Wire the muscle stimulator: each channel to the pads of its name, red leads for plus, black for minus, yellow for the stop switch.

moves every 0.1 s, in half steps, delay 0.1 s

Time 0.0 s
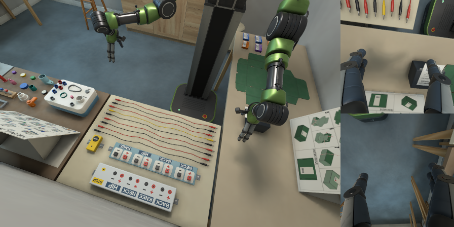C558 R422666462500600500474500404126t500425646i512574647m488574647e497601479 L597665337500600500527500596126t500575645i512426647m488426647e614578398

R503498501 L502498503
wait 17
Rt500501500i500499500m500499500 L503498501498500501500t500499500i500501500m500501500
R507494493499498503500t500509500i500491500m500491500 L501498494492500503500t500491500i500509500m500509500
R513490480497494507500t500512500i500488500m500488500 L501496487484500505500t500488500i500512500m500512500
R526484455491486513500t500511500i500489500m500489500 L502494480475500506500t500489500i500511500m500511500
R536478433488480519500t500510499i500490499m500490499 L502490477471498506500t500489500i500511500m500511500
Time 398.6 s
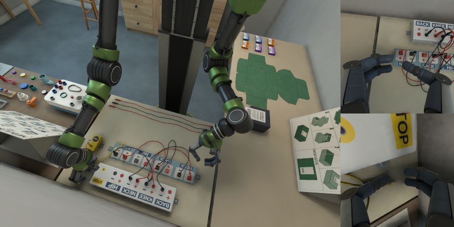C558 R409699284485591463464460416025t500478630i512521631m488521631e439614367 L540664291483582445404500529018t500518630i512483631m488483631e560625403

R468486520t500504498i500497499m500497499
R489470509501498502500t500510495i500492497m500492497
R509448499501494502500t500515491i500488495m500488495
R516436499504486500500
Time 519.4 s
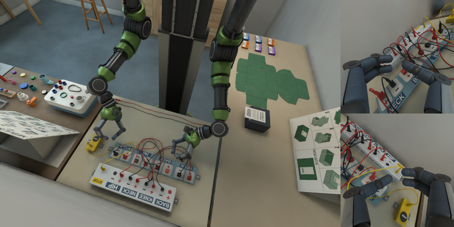C558 R441664314499544410422443473017t500482630i512516631m488517631e466604433 L512672300426524437457555571017t500518630i512483630m488484630e562606398

R497522533522472528500 L544504510503516460500
R497522533524472527500 L547506515506514461500
R496522531523474526500 L554514530511510460500
R496522531523474526500 L560518543515508460500
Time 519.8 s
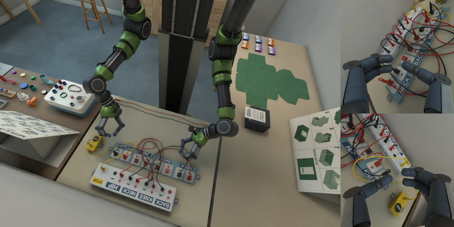C558 R441668320505555417439436454017t500482630i512516631m488517631e465605432 L520673302428542445478562576017t500518630i512483630m488484630e561605399

R495522536525474525500 L566524553517506459500
R492524547527476524500 L566524556519504459500
R485528566530482521500 L567526557519504459500
R477530583532486520500 L566526556521502461500
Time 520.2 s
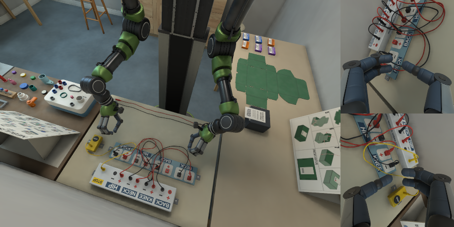C558 R440672326509567427457436436017t500482630i512516631m488517631e464605431 L532677310439563452496558582017t500518630i512483630m488484630e560604404

R471532596535490518500 L564526557522504460500
R468534603538492519500 L563526555523504462500
R470536606541496517500 L561524552523504462500
R468536607542496514500 L558524551523504462500
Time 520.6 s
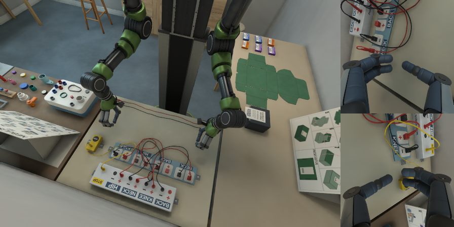C558 R435678342505581442469446422017t500482630i512516631m488517631e467604434 L543682320455581463510546588017t500518630i512483630m488484630e559604407

R468534607543498513500 L556526552523504462500
R468536607544498510500 L556528555526504462500
R474538609545500507500 L556530559527506464500
R480542607545502505500 L555532565528506466500
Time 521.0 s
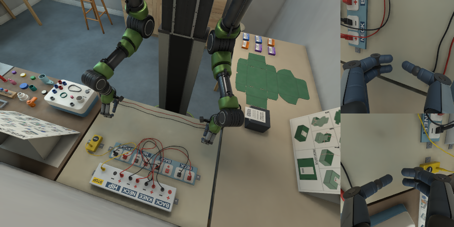C558 R430685361500593464474465410017t500482630i512516631m488517631e469603435 L554687329474593476521530593017t500518630i512483630m488484630e560603408

R488542605545504500500 L550534565529506468500
R491542598541506498500 L546534563529504470500
R495534579533506496500 L536528550525504475500
R497524556524504497500 L527520535517504482500
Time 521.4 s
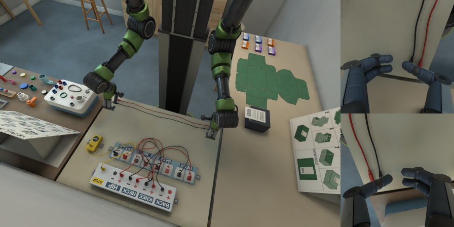C558 R427691377499599486473486405017t500482630i512516631m488517631e470604433 L562692339490599490527512595017t500518630i512483630m488484630e561604407

R497512530 L514510519510502489500
hold
L502500503
hold
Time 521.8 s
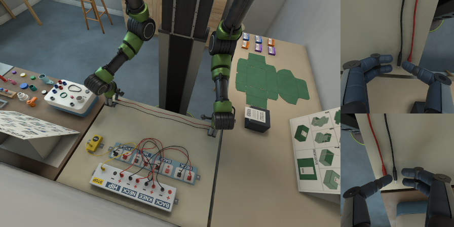C558 R426695387500600500471500404017t500482630i512516631m488517631e470604431 L567695345500600500530500596017t500518630i512483630m488484630e562604406

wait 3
L499500498
L499502498
hold
hold
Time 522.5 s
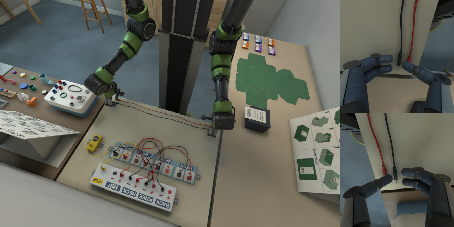C558 R426695387500600500471500404017t500482630i512516631m488517631e470604431 L567695345500600500530500596017t500518630i512483630m488484630e562604406

hold
R499514503500502500500 L499512503500502500500
R498526504 L499526506500506500500
R498532504 L500532504
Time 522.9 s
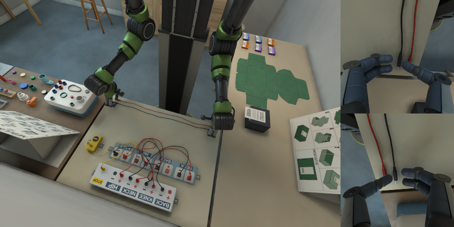C558 R426696387500600500470500405017t500482630i512516631m488517631e470604431 L567697345500600500530500595017t500518630i512483630m488484630e562604406

R498528501 L499528503
R500520500 L501520502
R500516500 L499514503
R502514503 L501514502
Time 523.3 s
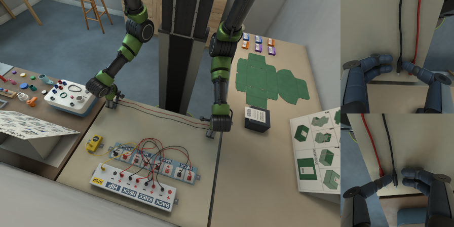C558 R426701387500600500470500405017t500482630i512516631m488517631e469605429 L567701345500600501532499595017t500518630i512483630m488484630e562604404

R500516504 L501518502
R502518503 L500520500
R501518502t500502502i500496500m500496500 L500522500t500498502i500504500m500504500
R501518502t500502502 Li500504501m500504501
